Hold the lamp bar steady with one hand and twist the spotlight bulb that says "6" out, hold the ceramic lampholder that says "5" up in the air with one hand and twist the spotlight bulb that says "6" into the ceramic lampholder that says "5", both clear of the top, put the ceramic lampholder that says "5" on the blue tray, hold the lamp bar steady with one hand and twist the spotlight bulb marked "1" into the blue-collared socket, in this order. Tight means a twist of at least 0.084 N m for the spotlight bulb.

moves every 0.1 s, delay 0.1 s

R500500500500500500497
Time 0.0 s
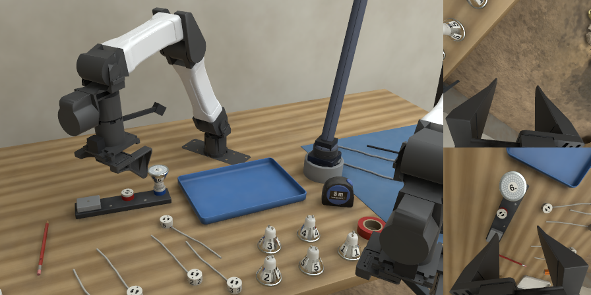C529 R449636467502600501583499445075 L572638386500600502584501445075

R501502497499496501500
R503504491497491504491
R510510483495483505500
R522517476495476505490
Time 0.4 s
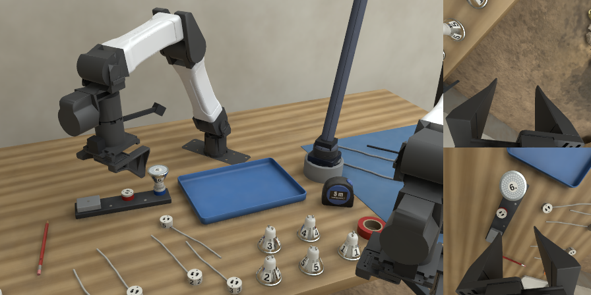C529 R450637466501600500585499448063 L572638386500600502584501445075

R533525471496471504500
R541533469497468503495
R540537473499471502500
R534538480500476501500
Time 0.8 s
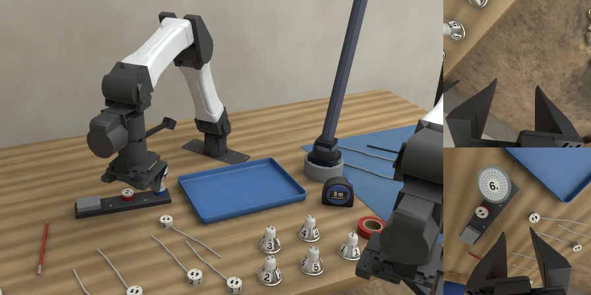C529 R462645459501600499597499474048 L572638386500600502584501445075

R522535488501483501500
R511531495502489501500
R504523499
R499516500
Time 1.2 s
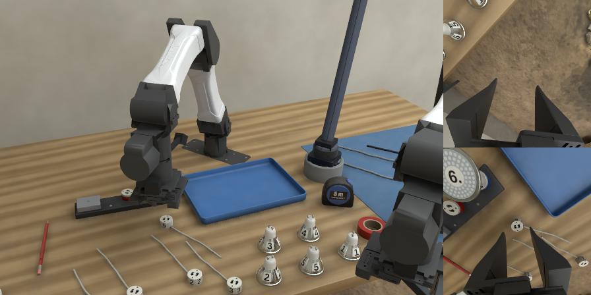C529 R469652456501600500599499487048 L572638386500600502584501445075

R498511500501498501500
hold
R498508501
hold
hold
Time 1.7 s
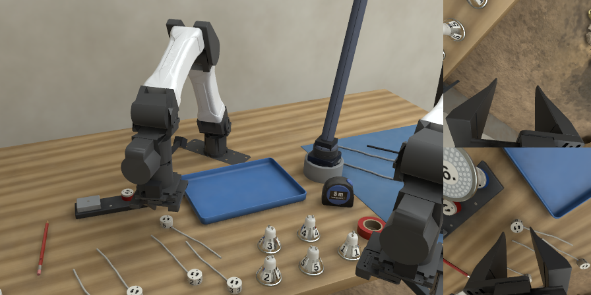C529 R469653456501600499599499488048 L572638386500600502584501445075

R498512498501501499500
R498517495499503498500
R498524494499504498500
R499530496
R500531500501503497500
R501528503502503497500
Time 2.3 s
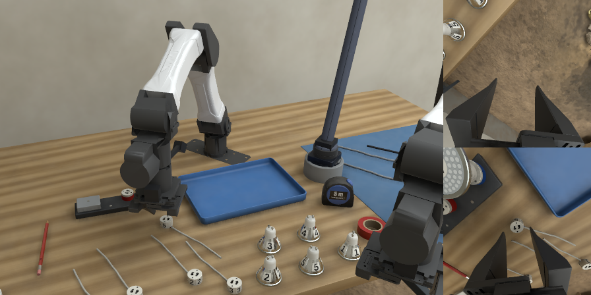C529 R468657454501600498599499486048 L572638386500600502584501445075

R501522502502502498500
R501516502
hold
hold
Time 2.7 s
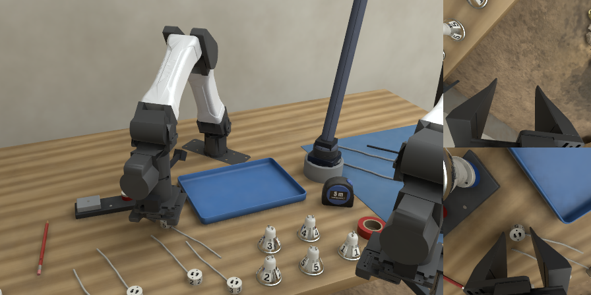C529 R468661455502600499599498486048 L572638386500600502584501445075

hold
R501509502
R501509502502502498460
R501509502502502498460
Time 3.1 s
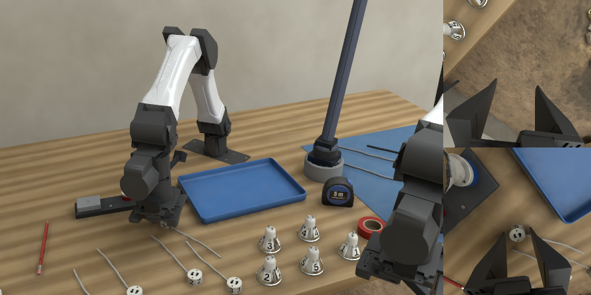C529 R468661455502600498599498486047 L572638386500600502584501445075

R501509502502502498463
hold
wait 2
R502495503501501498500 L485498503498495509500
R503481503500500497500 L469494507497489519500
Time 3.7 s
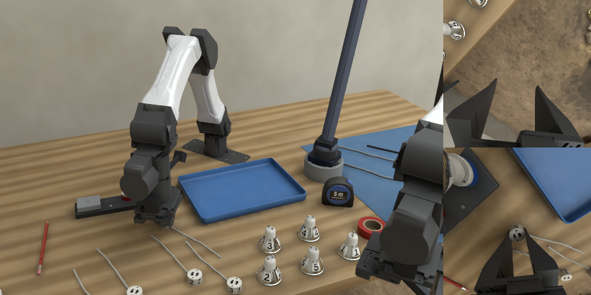C529 R468661455502600498599498485027 L572638386499600502584501445075

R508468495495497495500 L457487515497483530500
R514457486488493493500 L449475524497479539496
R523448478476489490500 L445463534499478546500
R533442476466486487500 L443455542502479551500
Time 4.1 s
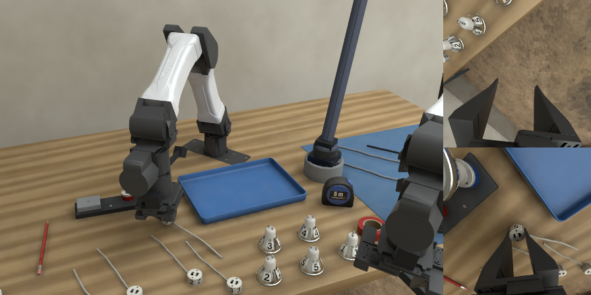C529 R470655453506600494599493489028 L563635392475597498588522459071

R542438480457484483500 L443451548508482554497
R550438488452481480500 L443449551513486556495
R555438491448479478500 L445447553518491556500
R558436489445478477500 L447445554521497555500
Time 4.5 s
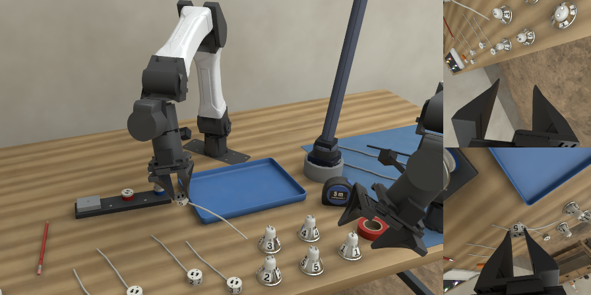C529 R481639452523589460597478506027 L551625407435576496574562475066

R559432487443479476500 L450444557524504553500
R558428487442479476500 L454444559525511549495
R558426491443479477500 L458448559527517543500
R558426497445478478500 L462454560527522537500
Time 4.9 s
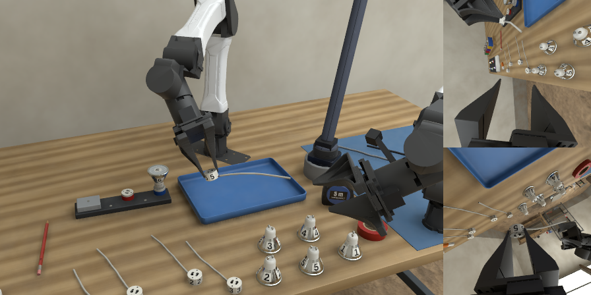C529 R497623452547554430588469535027 L539616424410542513541591491061

R555431503450478481500 L466459558526525530500
R550439507455479483500 L469466556524527524497
R544453510463481486500 L470473550520526517500
R537466512472484488500 L472477543515523513500
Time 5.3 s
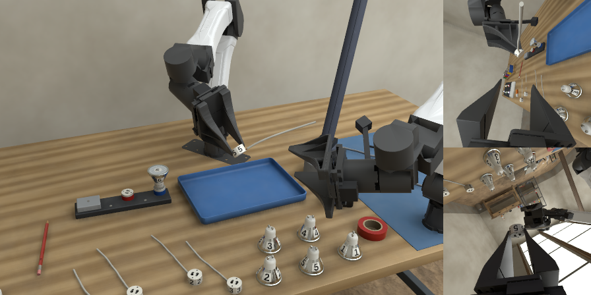C529 R510611454565516425576474560027 L529608440410515540520598507058

R528479510481488491500 L476481533
R521487507487491494500 L480484523505510507500
R514490505491494496500 L486485512
L490486504
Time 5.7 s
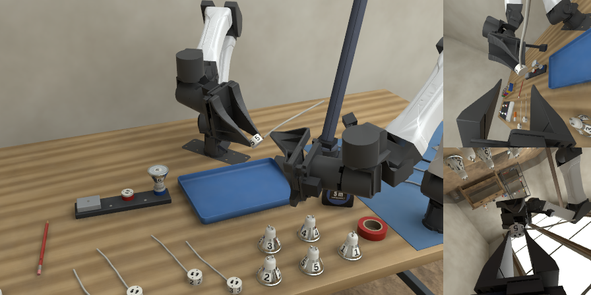C529 R517608456572501430568478570027 L523606449416507553516598513058

L493490500500500504500
hold
hold
hold
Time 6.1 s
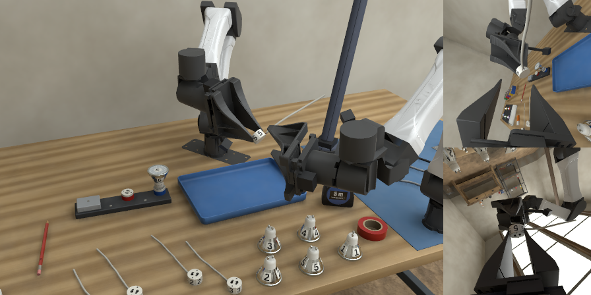C529 R517606456572498431568479571027 L522605449416505553514598513058

hold
hold
R499487501492502498500 L500489504499501506500
R495471502483506496500 L503479509497501512500
R497457510474508494500 L506469515496503518500
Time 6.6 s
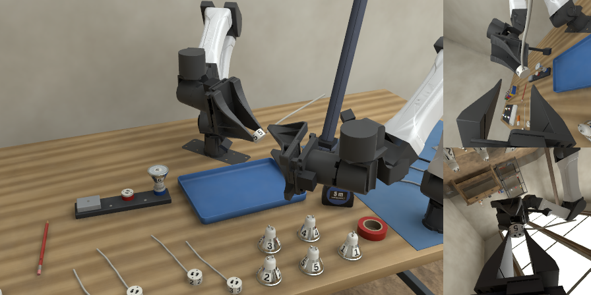C529 R517605456572497430568480571027 L522604449416504553512598513058

R500448520467509493500 L508463521495504521500
R504446529465508492500 L507460523495505523500
R504451532467507492500 L504459523494505523500
R505461528473505493500 L503464520495504520500
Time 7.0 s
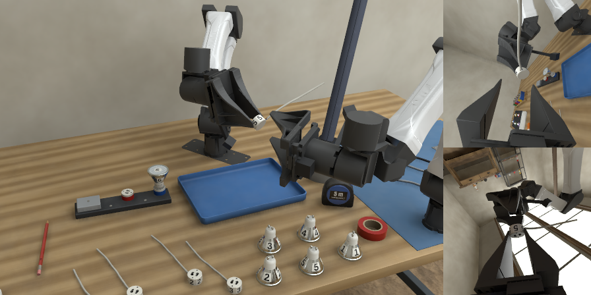C529 R517596461566477429572493569027 L523596454418493557497600509058

R504471522480503494500 L502471515496503515500
R502479514486502495500 L501478509
hold
hold
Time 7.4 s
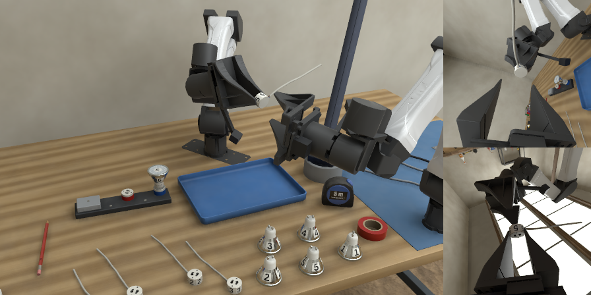C529 R518589466563462432573502568027 L524591458422485560486599506058

R500494504
hold
L499489501500500504500
hold
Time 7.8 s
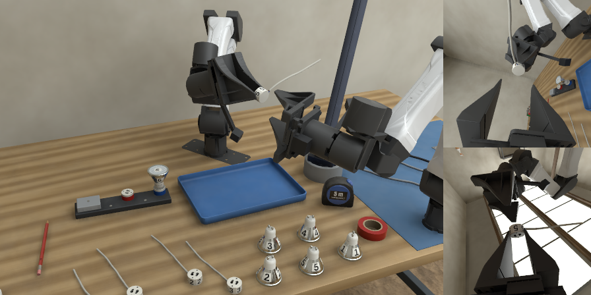C529 R518588467563460433574503568027 L524590458422485560485599506058

hold
hold
hold
L497499503499499503500
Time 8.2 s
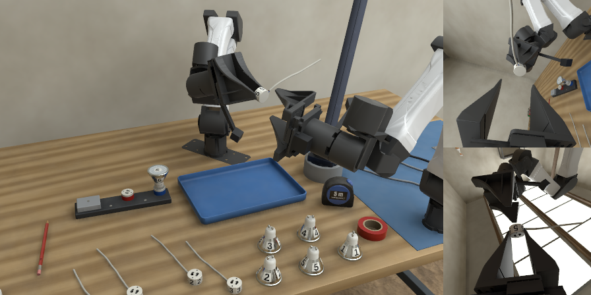C529 R518588467563460433574503568027 L524590458422484560484599506058

L495504506498498504500
L491501510498498505500
L487498514497498506500
L484498517498499504500
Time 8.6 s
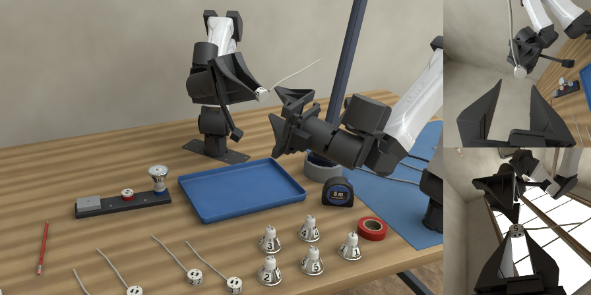C529 R518588467563460433574503568027 L523589461423482561481598505058

L482499517499499502500
L482498515
L484497512500499500500
L487498507
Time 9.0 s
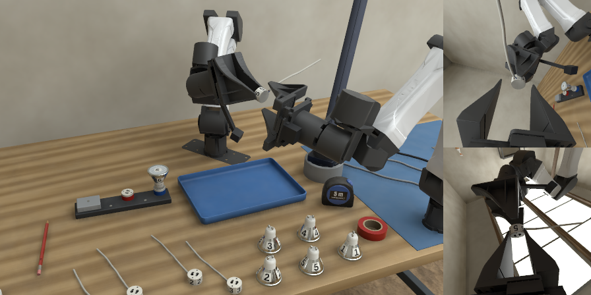C529 R518588467563460433574503568027 L520589467424481562479598504058

L489499504
hold
hold
hold
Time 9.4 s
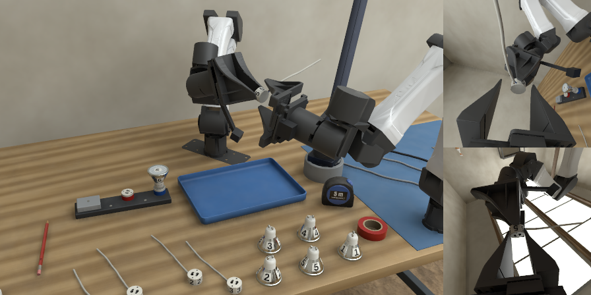C529 R518588467563460433574503568027 L519588468424482562480598504058

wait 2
L494500500500499500460
L494500500500499500460
L494500500500499500460
L494500500500499500464
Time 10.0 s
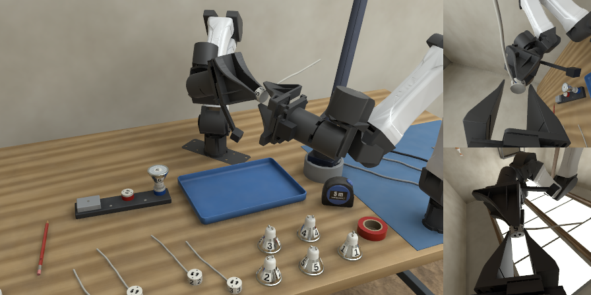C529 R518588467563459433574503567027 L519589468423482562480598504028

hold
hold
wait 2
R502499503499499499525
R503499506499498499500 L495502499499499500500
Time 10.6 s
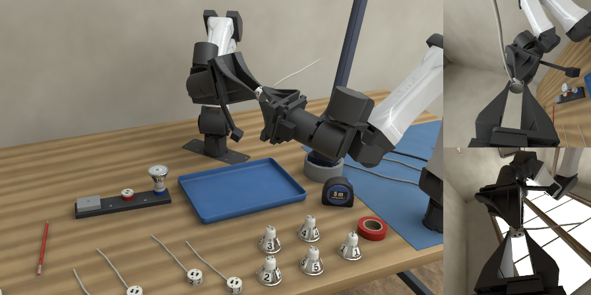C529 R518588467562459433574503567034 L519589468423482562480598504027

R502500512499496500500 L498511495497497498500
R500503518500494500500 L501524489494494495500
R490515519505497498500 L498540480489488490500
R479528516512502494500 L495555473484482485500
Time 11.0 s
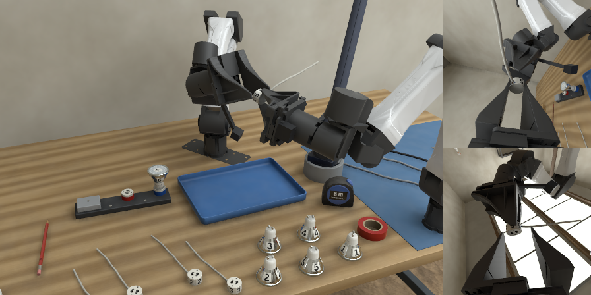C529 R517588469563459434573502568052 L519592466421486560482598500027

R469542511522508489500 L491560473475479483500
R463549506529513484503 L488563476467480481500
R462541504529517484500 L488570479460485477500
R463534502528520485504 L489575477456490472500
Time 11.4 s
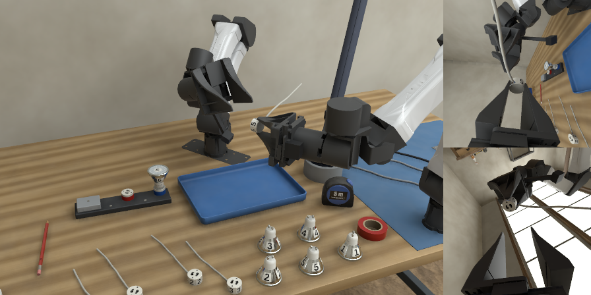C529 R506597472550466420581485557055 L516607460412509546498597477027

R466534502528521486500 L492572477452496470500
R466538502531523486500 L497571478450502467500
R463542502534525488500 L502573478450509464500
R461543506537527490503 L507572478450515461500
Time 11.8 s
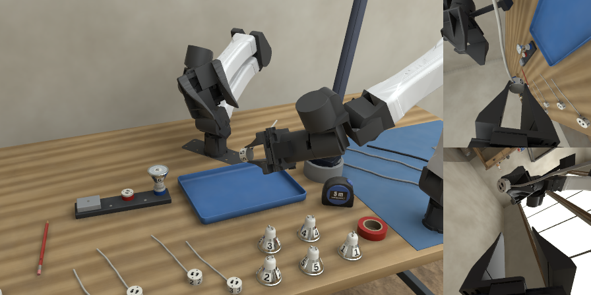C529 R498602473531479407588469536056 L510620455416544532519578441027

R457547509541529491500 L511566478452521461500
R455552513547530492500 L513560478454525460500
R457554517551528495500 L514554479458530461500
R459554521556526497504 L512549480461532461500
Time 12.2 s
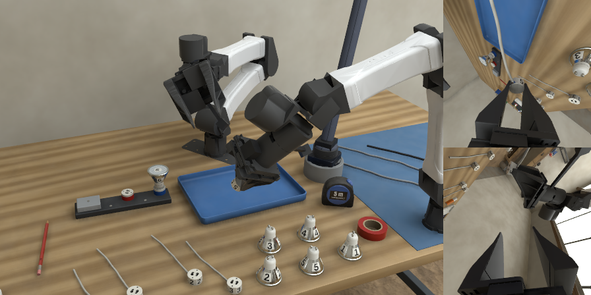C529 R487609474506509401590457502059 L506634450439577520523541412027

R460553525559522500500 L505545482466532465500
R461550530561519502500 L498541485471531470500
R462546532562514504500 L493539489477526477500
R462541532562511505504 L492538492483520483500
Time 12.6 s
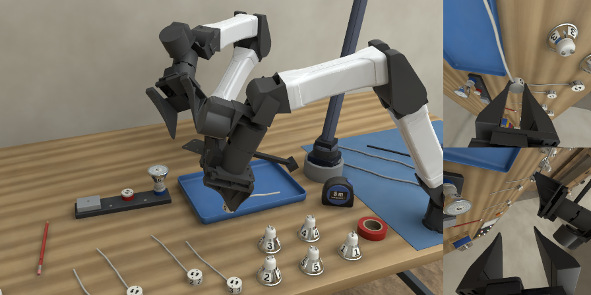C529 R476619476490556418586464465063 L501645447464593508504510401027

R461536526559506505500 L498540494488514487500
R462533519554503504500 L504542495
R467530514545500503500 L508539496495505493500
R475529510536499502500 L508535497497503494500
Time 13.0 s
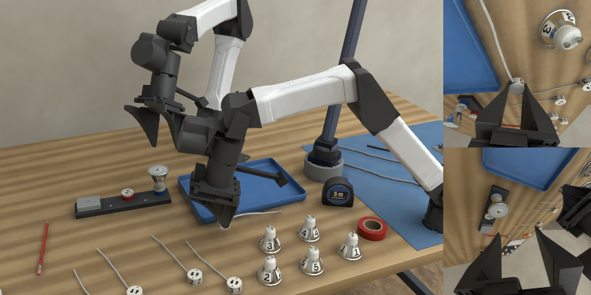C529 R464629478485588455585488448067 L500655446474597503495502400027

R486529511526498501500 L507531499
R495527512518498501500 L503525499499502497500
R499519511511498501500 L501520500499502498500
hold
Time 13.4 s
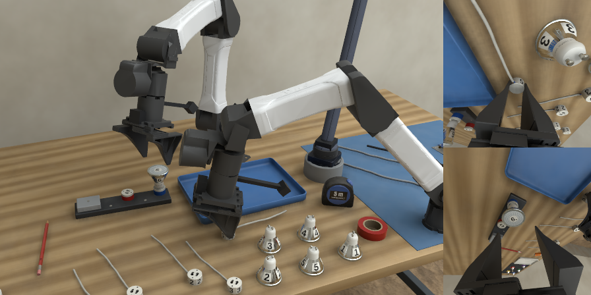C529 R461636480485595474585499447067 L502660446477597503494501400027

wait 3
L501514499500501498500
L501514498502501499500
L501516498
L501518498
L501519499502501498500
L501520499
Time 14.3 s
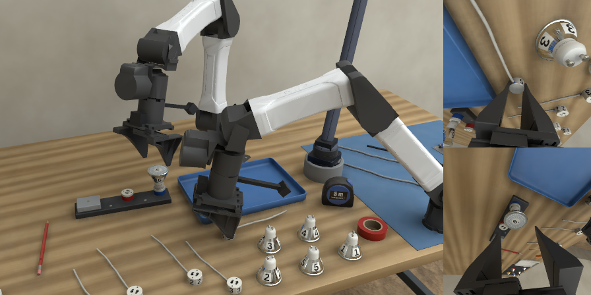C529 R461637480485596475585500447067 L502660446477597503494502400027

hold
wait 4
L504514500501501497523
L506507501501500497500
L507493503502499497500
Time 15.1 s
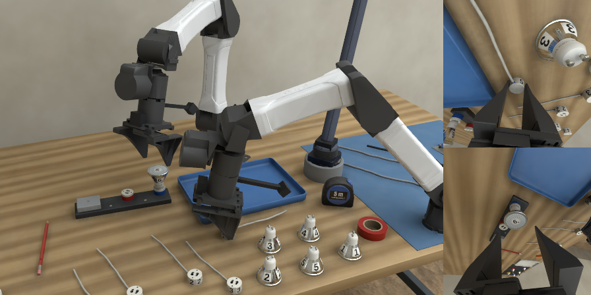C529 R461637480485596475585500447067 L502660446477597503494502400050

L507479506504497498500
L501474512509491499500
L488469519515483502490
L468463524522475508500
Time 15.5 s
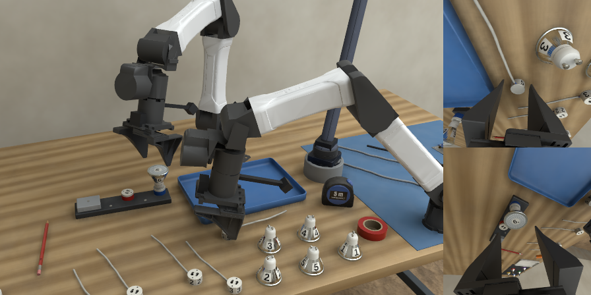C529 R461637480485596475585500447067 L502656447478597507498506400040

L451460528529468514490
L440459529535463518500
L434459530540460521491
L431461535543459522500
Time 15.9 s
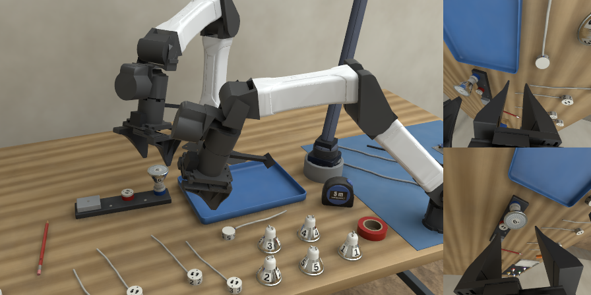C529 R461637480485596475585500447067 L489643454458588520523532408021

L429461539545459523490
L436466540545460522500
L443465537544461521496
L450468534539464520500
